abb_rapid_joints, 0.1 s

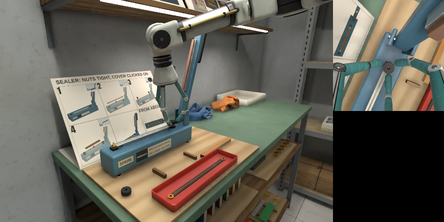R joints 96 43 -112 89 86 -81 -125, 639 -335 106, -1 -21 -98, -99 15 -2, 30, tips 0 -22 200, 18 10 199, -18 10 200. Torso joints 409. Camera 198 204 342, 63 -73 -28, -76 -65 0
MoveAbsJ [95.9,42.6,-111.8,88.7,86.0,-81.0,-124.7], vmax, fine, tool0;
g_MoveTo 29.9;
Set_thumb [0.0,-21.8,199.9];
Set_index [18.4,10.2,199.3];
Set_middle [-18.4,10.5,199.6];
Set_torso [408.8];

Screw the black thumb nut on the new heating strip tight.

MoveAbsJ [95.6,42.7,-111.7,88.9,85.6,-80.9,-133.3], vmax, fine, tool0;
g_MoveTo 29.7;
Set_thumb [0.0,-21.3,199.4];
Set_index [18.4,10.3,199.2];
Set_middle [-17.7,11.2,199.3];
